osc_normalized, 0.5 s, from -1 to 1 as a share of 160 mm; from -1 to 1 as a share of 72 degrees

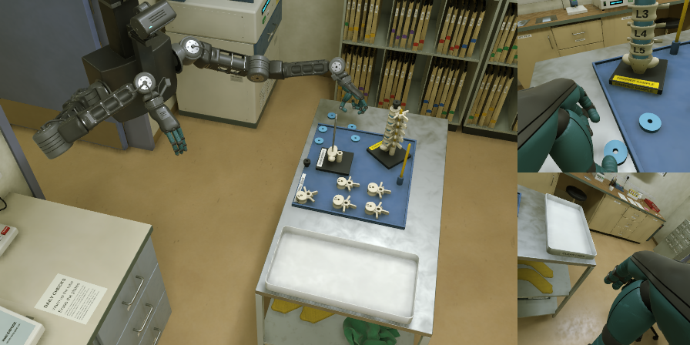R 462 -149 356, 3 2 -100, 99 -12 3, 96, tips 15 -12 123, 21 106 124, 4 106 125, -13 107 122. L 621 678 72, 20 -40 -90, -87 -50 3, 30, tips 16 -15 110, 16 -78 108, 6 -44 74, -10 -40 66. Base. Camera 1651 -862 1604, -50 47 -72, 70 72 -2

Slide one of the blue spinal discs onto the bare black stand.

[0.000, 0.000, 0.000, 0.000, 0.000, 0.000, -1.00, 0.000, 0.000, 0.000, 0.000, 0.000, 0.000, 0.000, 0.000, 0.000, 0.000, 0.000, 0.000, 0.027, 0.039, -0.108, -0.010, -0.020, 0.004, 0.38, -0.003, 0.006, -0.035, -0.005, -0.018, -0.002, -0.001, -0.002, 0.005, 0.000, 0.000, 0.005, 0.000, 0.000, 0.000]
